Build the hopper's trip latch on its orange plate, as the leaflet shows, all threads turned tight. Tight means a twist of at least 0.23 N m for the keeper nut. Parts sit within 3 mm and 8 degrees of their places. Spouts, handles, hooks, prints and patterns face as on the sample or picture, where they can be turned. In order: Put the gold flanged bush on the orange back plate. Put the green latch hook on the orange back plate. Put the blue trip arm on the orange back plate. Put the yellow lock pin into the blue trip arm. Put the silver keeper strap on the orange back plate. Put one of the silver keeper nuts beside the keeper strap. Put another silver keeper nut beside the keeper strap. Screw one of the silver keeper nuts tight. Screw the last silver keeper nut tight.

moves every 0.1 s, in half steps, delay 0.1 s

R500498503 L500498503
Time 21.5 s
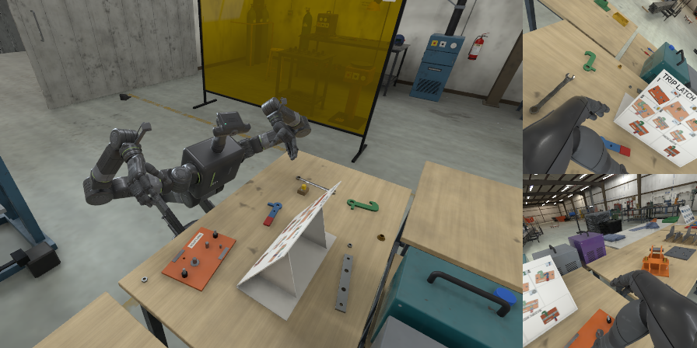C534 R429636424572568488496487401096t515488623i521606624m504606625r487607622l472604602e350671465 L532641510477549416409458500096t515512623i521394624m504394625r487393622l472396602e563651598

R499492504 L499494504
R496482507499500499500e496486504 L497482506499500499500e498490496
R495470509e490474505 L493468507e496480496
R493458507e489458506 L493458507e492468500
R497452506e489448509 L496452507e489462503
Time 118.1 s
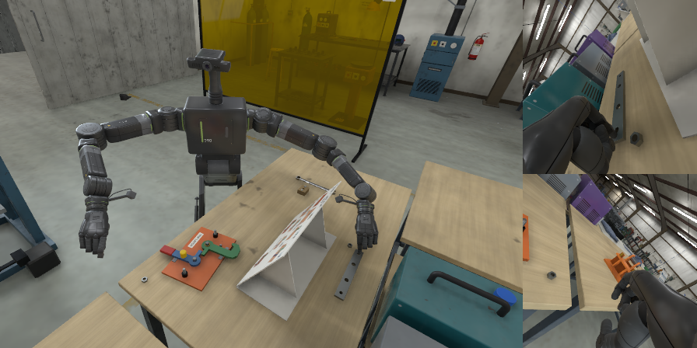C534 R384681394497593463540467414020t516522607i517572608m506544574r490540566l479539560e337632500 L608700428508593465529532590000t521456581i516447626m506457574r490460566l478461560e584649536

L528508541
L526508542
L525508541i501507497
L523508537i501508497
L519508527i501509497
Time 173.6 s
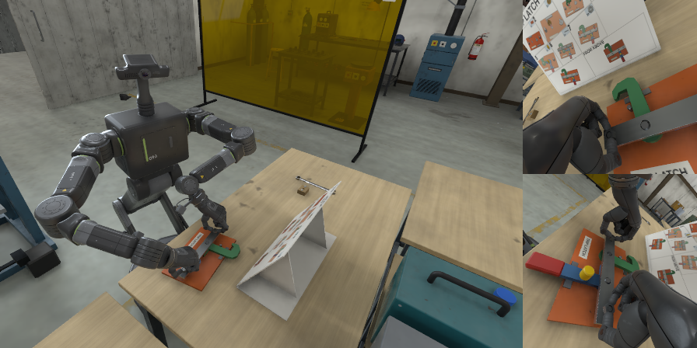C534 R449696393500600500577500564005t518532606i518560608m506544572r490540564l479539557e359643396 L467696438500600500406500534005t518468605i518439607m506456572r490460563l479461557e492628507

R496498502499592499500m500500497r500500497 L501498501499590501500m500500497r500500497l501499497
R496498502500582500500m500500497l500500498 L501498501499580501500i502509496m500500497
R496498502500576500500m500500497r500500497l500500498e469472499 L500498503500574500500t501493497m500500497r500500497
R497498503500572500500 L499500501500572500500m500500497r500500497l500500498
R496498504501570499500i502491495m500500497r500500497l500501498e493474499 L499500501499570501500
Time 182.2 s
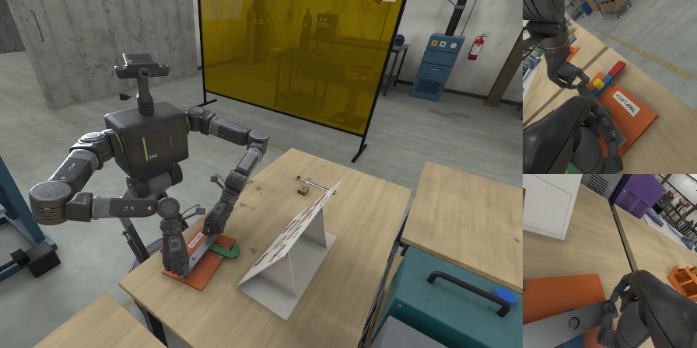C534 R447696393500600500551500414012t518528606i517566608m507544564r490541557l478541552e358630396 L468696438501600500549500587014t517474607i517434608m507455562r490457556l478458551e506642532

R500498500500424500500m500500506r500499503l501499505e450490499 L500498503501424501500m500502508r500502507l500501504
R500498500500426500500t499500500m500500506r500497504l501499504e465480501 L500498503500424500500m500500506r500501504l500501502
R501496501501430499500l500500503 L501496501499428499500m500500505r500500504l501502504
R503496500501434499500r500499503l500500502 L500496500499432499500r500500502l501501504
R501498499500436500500l500500502 L499498501500434500500r500500502l501501504
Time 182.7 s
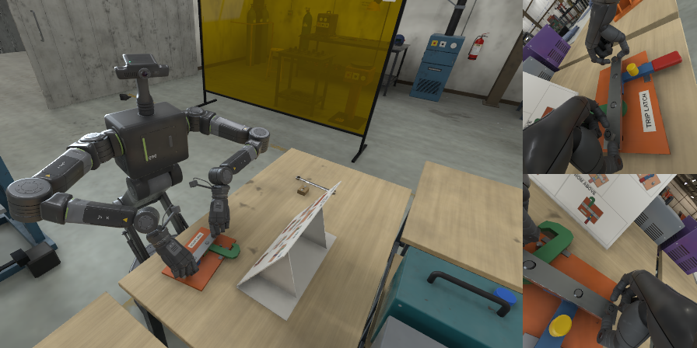C534 R448697393499600500594501466012t517527607i518567607m507543573r490539563l478540557e349627396 L468696438500600500483500599012t517472607i517434608m507457573r490459563l478461557e505643529

R503498500499436499500 L500498503500436500500r500500502
R501498501500436500500r500501501 L502498504500436500500
R502498504500436500500r500501501e514544499 L500498503500436500500r500501501
R502496507500430500500r500501501e520566502 L497500503500430500500
R500498506500420500500e543566503 L497500503500420500500
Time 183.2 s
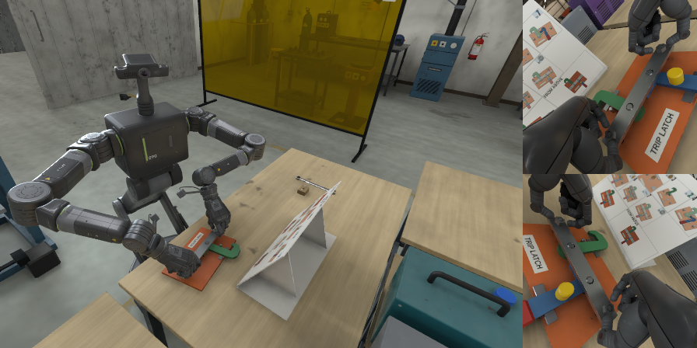C534 R448696392499600500597501524013t517527607i518567607m507543574r490540565l478539559e351636396 L468696438500600500430500571012t517472607i517433608m507457574r490460566l479461560e498646518

R500498503500410500500t501502500i500498500r500500501 L499498504501412499500t500498500i500503500e452500430
R502498504499410499500t500505500i500495500 L499498504503412500500t500495500i501505500e454470432
R503496505499418499500 L500498503500420500500i501505500e457448437
R500498506500440500500t500503500i500495500 L499498504500442500500i501505500e468454455
R500498506500464500500t500498500i500495500 L499496504500464500500t500502499i500501499e479468473
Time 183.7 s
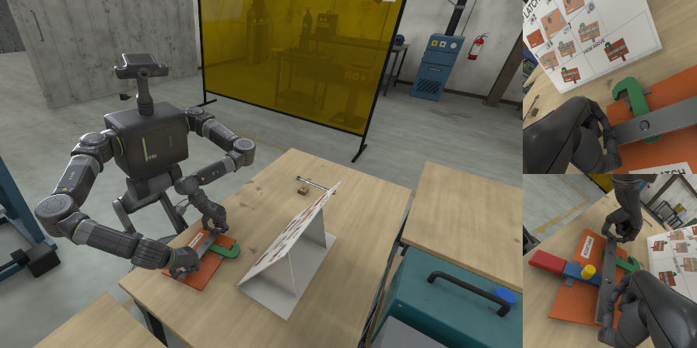C534 R449697393500600500553500585007t517531607i518563608m507543574r490540566l478539559e369642398 L467697438500600500400500504006t517469607i518438608m507457574r490460566l479461560e488640502

R499498504499484501500t500497499 L500496503500484500500t500499498i500503498m500500499r500500499l500500499
Rt500500499i500499499 Lt501496497i501506497m500500497r500500497l500500497
Rt501504498i501497498m500500498r500501498l501500499 Lt501494497i501507496l501500497
Rt501507497i501495496m500500497r500500497l501500497 Li501506497m500500497r500500497
Ri501494497m500500497 Lt500493497i501508497m500500497r500500497l501499497
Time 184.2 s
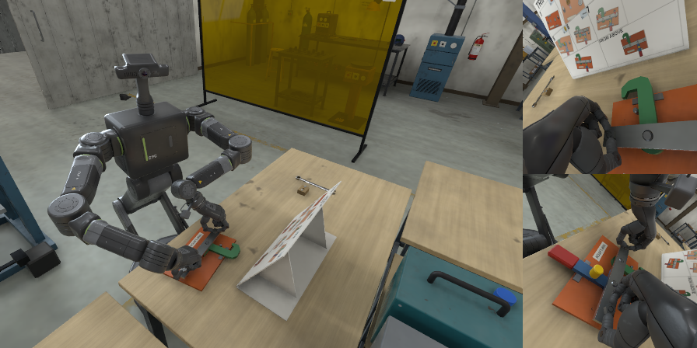C534 R448697393500600500543500590006t518531606i518560607m507543573r490540565l479540559e371642399 L467696439500600500400500493005t518468606i518440607m507457571r490460563l479461557e487638501

R500496503t500507498i501492497m500500497r500500497 Lm500500497
Rm500500497r500500497l500500498 Lm500500497r500500497
Rm500500497l500500498 Lm500500497r500500497l500500498
Ri502492496m500500497r500500497l500501498
Rm500500497l500501498 Lm500500497r499499498l500500498
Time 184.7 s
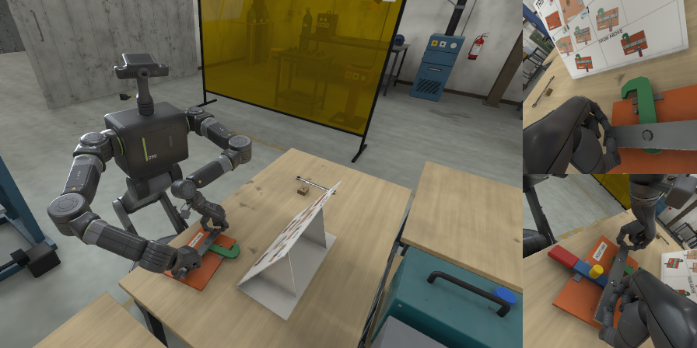C534 R448696393499600500544500590004t518532606i518560608m507543568r490540561l479540555e371642399 L467696439500600500400500493004t518468606i518440608m507457566r491460559l479460554e487638501

hold
R500498503m500500497r500501498l500501498
R500498503499504499500 L499500501500504500500m500499499r500499499l500499499e500490497
R500496503499512499500 L499500501500512500500e504474501
R500496500500530500500m500501499r499501498l500501498 L499500501500530500500e512468511
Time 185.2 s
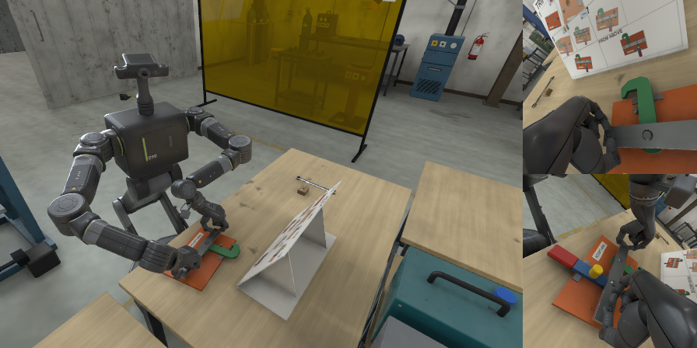C534 R449696393500600500546500589004t518532606i519560608m507543564r490541558l478541552e370642398 L467696439500600500400500495005t517467606i518440608m507456564r490459557l479460552e487635501

R500498500500554500500 L500500500500556500500m500499499r500499499l500499499
R499498499499576499500 L501500501500576500500
R499498499500588500500r500502499 L501500501500588500500
R499498499500592500500e432476495 L500500500500592500500
R497498500500584500500 L500500500500584500500
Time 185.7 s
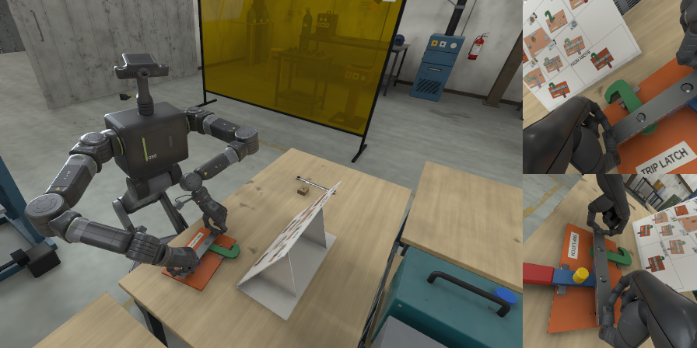C534 R448696392499600500589501546005t518532606i519560608m507544563r490542556l478542551e352640396 L467696438500600500416500554005t517467606i518440608m507455563r490458556l478459551e497630513

R497498500501576499500 L500500500499576501500
R499498501501574499500e480468498 L500500500499572501500
R497498503500572500500 L500500500500570500500
R497498503500570500500 L499500501500568500500
R497498503500568500500 L499500501500568500500e512484529
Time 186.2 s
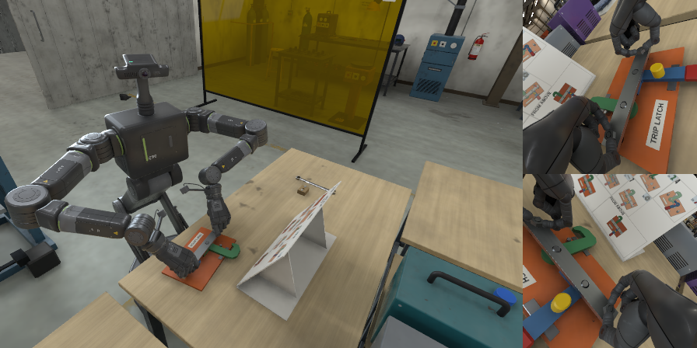C534 R448696392500600500598500478005t517532606i519560608m507544563r490543556l478542550e347633396 L468696438500600500471500596005t517467606i518440608m507455563r490458556l478459551e504629527

R499498501500566500500 L499500501500566500500
R499498501500566500500 L499500501500564500500
R499498504500564500500e538502499 L499500501500562500500
R500498503500564500500 L499500501500562500500
R500498503501564501500 L497500500500562500500e500542494
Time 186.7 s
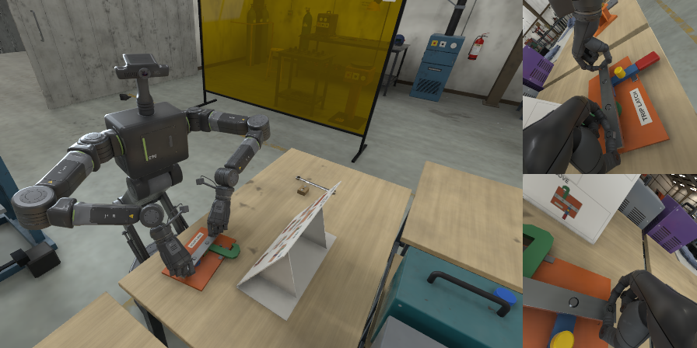C534 R447696392500600500568499426005t517532606i519560608m507544563r490543556l478542550e355634396 L468696438500600501530499595005t517467606i518440608m507455563r490458556l478459551e505627530

R499498504501566501500 L497500500500564500500e498572496
R499498504500568503500 L497498500499570501500e489588485
R499498504500582503500 L497500500500584500500e474590463
R499498504501596501500 L497500500500596500500
R500498506500594500500 L496500502500594500500
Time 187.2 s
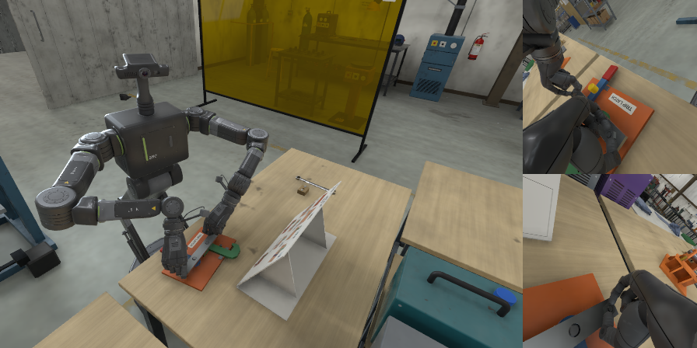C534 R447696393500600500507500400005t517532606i519560608m507544563r490543556l478542550e372636398 L467696438500600500583500556005t518468606i518440608m507455563r490458556l478459551e501646522

R500498506501584501500e576496523 L496500502500584500500
R500498506501560501500e555474517 L497500503500560500500
R499498504501536501500t502505497i501493496e537474512 L497500503500536500500t500495498i501507497r500499500
R499498504501506501500t501502499i500497498 L497500503501508499500t500498499i501503499
R500498503501482501500t500499500i500501500 L497500503501482499500t500501500i500499500r500501500
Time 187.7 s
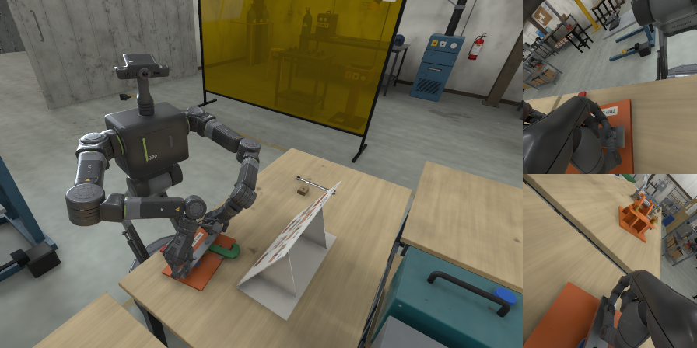C534 R447696393500600500453500412005t517533606i519560608m507544563r490543556l478542550e383633401 L467696437499600499600501503005t518468606i518440608m507455563r490458556l478459551e494646511

R500498503501454501500t499498500i500501500 L500500503501454499500t500501500r500501500
R500498500500432500500t499497500i500502500e452482484 L500500503501430499500t500502500i499497500
R499496499500416500500t500497501i500502500 L500498506501414499500t500503500i499497500
R499496501500408500500t500495502i500505500m500500501r500499501l500499501 L500498506500406500500t500505501i499494500m500500501r500500501l500500501
R499498501500410500500t500495501i499504500m500499505r500498504l500498504e423490484 L500498503500410500500t500505501i500496500m500501505r500500503l500501503e530476556
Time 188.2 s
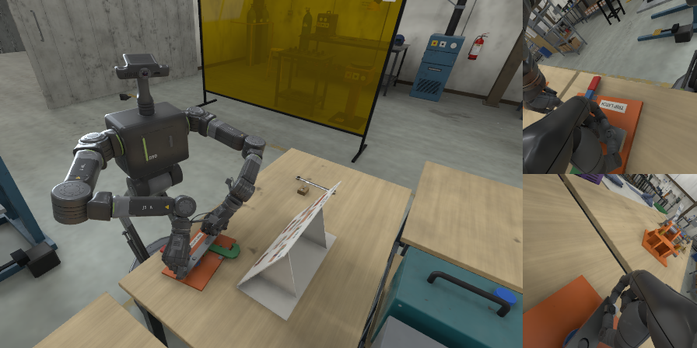C534 R447696393500600500508500400010t517529607i519563608m507544563r490543556l478542550e369630397 L467697438501600501582499557010t518471607i518437608m507455563r490458556l478459551e503646526

R499498499500418500500t500498499i499503499m500500506l501497504 L500496503500418500500t500502500m500501506r500501503l501503504
R500498497500422500500t500501498m500500506r500499507l500499504 L501496501499422501500t500499499m500500506r500501507l501502505
R501498499501426499500t500502499m499500506r500499505l500500502 L500498503499424501500m500500506l500501503e506490514
R501498501501426499500m499499505r500500504l500500502e448492499 L500498503500424500500m500500505l500500502
R500498500500426500500r500500502e462482501 L500498503500424500500r500500502l500500502
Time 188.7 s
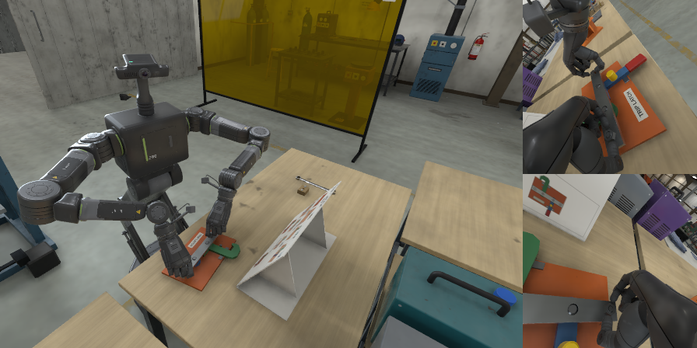C534 R448697392499600500574501432013t517527606i518567608m506544572r490540563l478540556e353628396 L467697438500600500522500598013t518473606i518433608m507456571r490460563l478461556e506641532

R500498500500428500500m500500502r500500502l501500502 L500496503500426500500m500500502r500500502
R501498501501434499500 L500498503500432500500
R501496501500438497500l500500502 L501498501499436499500l501500502
R501496501499438499500r500500501 L499498501499436499500
R501498501500436500500 L500498503500436500500
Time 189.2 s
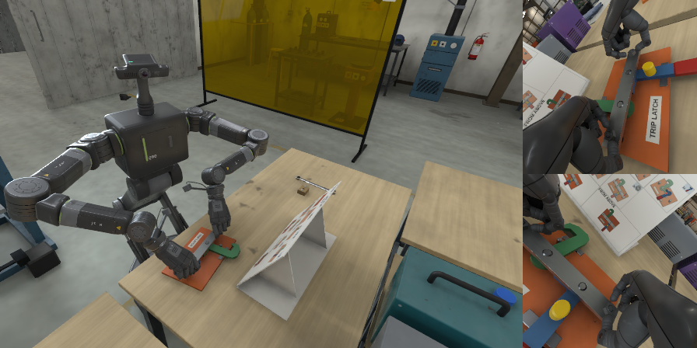C534 R448697392500600500599500489013t517527606i518567608m506543574r490540565l478540558e349628396 L468697438500600500459500591013t518472606i518433608m507456574r490460566l479461559e503644525

R503498503500436500500l501500501e514546499 L500498503500436500500
R503498505499432499500e521564500 L500498503500434500500
R500498506500418500500e543564503 L497498503501420501500
R499498504500406500500t501501500i500499500 L499500504501406501500t500499500i500502499e448508429
R502498504500404500500t500505500i500495500 L497498503501406499500t500495500i500506499e448480429
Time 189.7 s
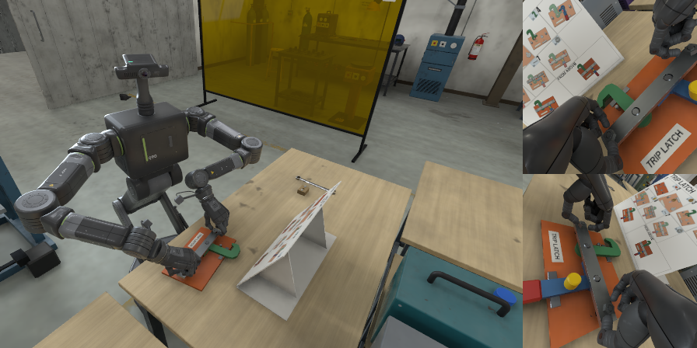C534 R448696392500600500584500554013t517527606i518567608m506543574r490540566l479540559e358641396 L467696438499600500411499545013t518472606i518433608m507456574r490460566l479461559e493647510

R503498505499412499500 L499498504501414499500i500505500e452456433
R502496507499434499500t500504500i500495500 L499498504501434499500i501505500e463454451
R499496504499460501500i500495500 L499496504500458500500i500499500e476468470
R499496504499486501500t500497500i500495500 L499496504500486500500t500501499i500502499
R500498503499514501500t500498499i500499499 L500498503500514500500t500498498i500505497m500500498r500500498l500500498
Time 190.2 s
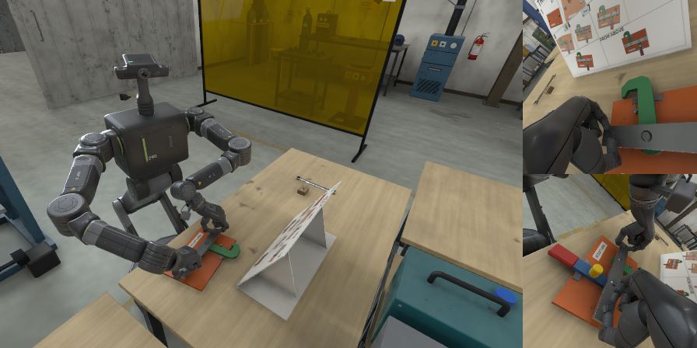C534 R449696393500600500539499592005t517532607i518561608m506543574r490540566l479540559e372642399 L467696438500600500401500486006t518468606i518438608m507456574r490460566l479461559e485638500

R499498501499544501500t500502498i500498498m500500499r500500499 L501498501500544500500t500495497i501508496m500500497r500500497l500500497e522482520
R497498500500568500500t501506498i501495497m500500497r500500497l500500497 L501498501500570500500m500500497
R496498499499588499500t501507497i501493497 L501496501500590500500t500494498i501508497m500500497r500500497l501500497
R497498500499600499500m500500497r500500497 L501498501499598501500m500500497r500500497e552476565
R497498500500596500500t501507497i502491496m500500497r500500497l501500498e435470495 L501498501499594501500t501494497m500500497l501499498
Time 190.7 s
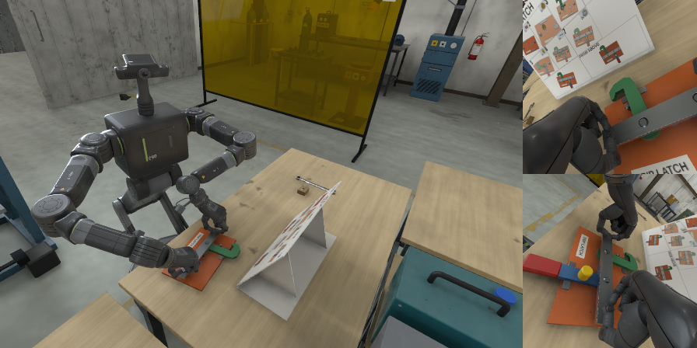C534 R449696392500600499582501557005t518532606i518561608m506543572r490540564l479540557e355640396 L468697438500600501409500542005t518468606i518440607m507456570r491460562l479461556e496633511

R496498502501582499500m500500497l501501498 L499498501500582500500m500500497r499500497l500500498
R497500503500572500500m500500497r500500497l501501498 L499498501500574500500
R497500503500570500500m500500497r500500497l500500498e484472499 L499498501499570501500m500500497r500499497l500500498e525492550
R497500506500568500500m500500497l500500498 L499498501499568501500
R497500506500568500500m500500497r500501497l500500498 L499498501500568500500t500494497m500500497r500499498
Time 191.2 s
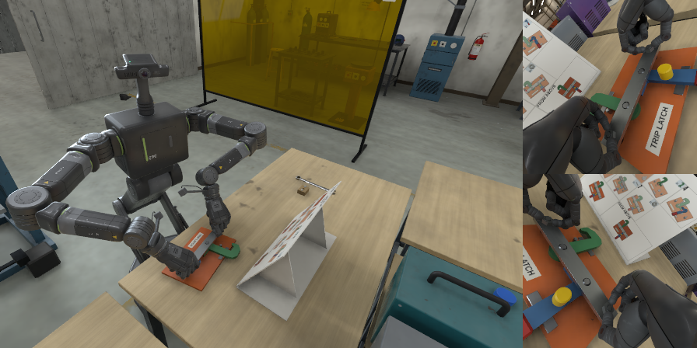C534 R448696392499600500599501487004t518532606i519560608m506544567r490540560l479540554e347633396 L468697438500600500461500592005t518467606i518440608m507456566r490459558l479461553e504630525

R497500506500568500500e514494499 L499500501500568500500m500499498r499499498l500499499e511486526
R500498506499566499500m500501498l500501498 L499500501500566500500
R500498506497566500500 L499500501499564501500
R500498506499566501500t500506497m500501498r499501499 L499500501499564501500
R500498506500564500500 L499500501499564499500m500500499r500498499l500499499
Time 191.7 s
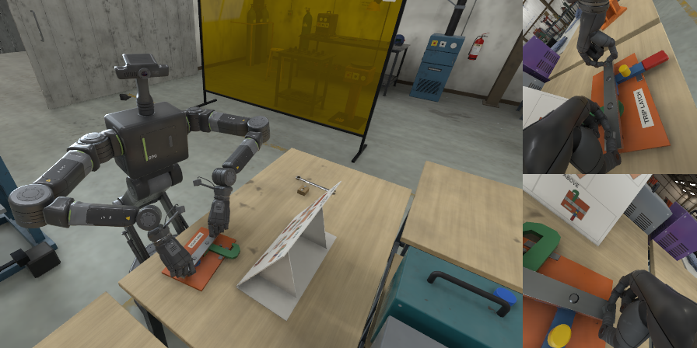C534 R447696392500600500573500432005t518533606i519560608m506544564r490541557l479541551e353633396 L468697438500600501521499598005t518467606i518440608m507455563r490458556l479460552e505628530

R500498506500564500500e554500503 L497498500499566499500e498550496
R502500504499566501500 L497498500500566500500e494574489
R503500505499574501500 L497498500499576501500e483590477
R502500504499588501500 L499500501500590500500
R502500504499594501500 L497500503500596500500
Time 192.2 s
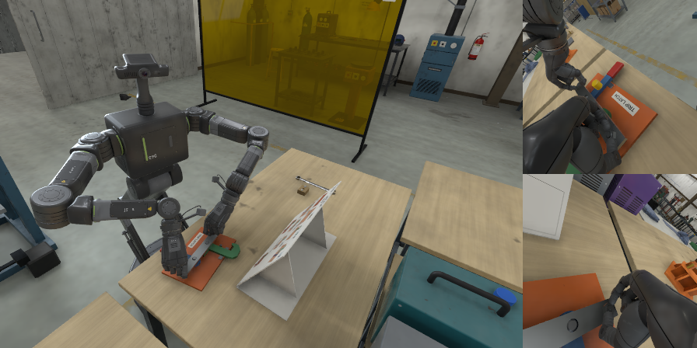C534 R447696393500600500518500402005t517533606i519560608m506545563r490542556l478541551e369635397 L467697438500600500576500565005t518468606i518440608m507455562r490457556l478459551e502644525

R502500504500590500500e582512522 L496500502500592500500
R502500504500576500500e569496522 L496500502500576500500
R502500504500552503500e549484517 L497498503500552500500
R502500504500530503500 L497498503500530500500
Re516492506
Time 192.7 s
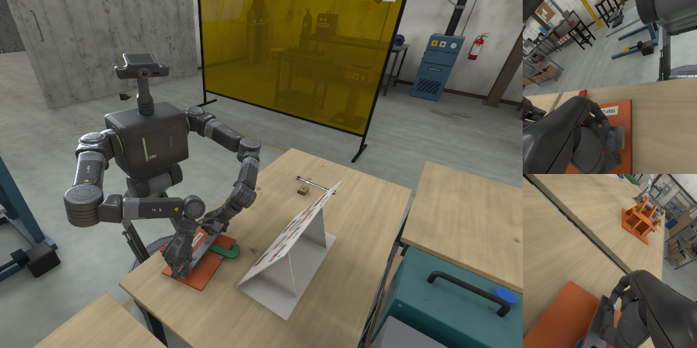C534 R447696393500600500454500411005t517533606i519560608m506545563r490542556l478541551e383634402 L467697438499600500600501504005t518468606i518440608m507455562r490457556l478459551e494645511

hold
R501498501500500500500
hold
R501500501500496500500t501503499i501495498 L499498501500496497500t500496498i501504498
R503500503500486500500t500501500i500499500 L499500501500486497500t500499500i500501500
